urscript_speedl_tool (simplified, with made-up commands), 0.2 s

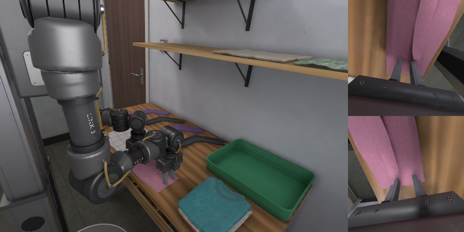R 7 571 606, 0 100 -1, 70 1 71, 33. L -143 571 734, -1 100 -1, -70 -1 -71, 21. Base. Camera 585, 2 41 91, 100 -5 0

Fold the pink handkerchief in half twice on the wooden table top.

right: speedl(in_tool([-0.001, -0.013, 0.000, 0.00, 0.00, 0.00]), a=5)
right: rq_move(169)
left: speedl(in_tool([0.000, 0.010, 0.000, 0.00, 0.00, 0.00]), a=5)
left: rq_move(165)
set_base([0.000, 0.000, 0.00])
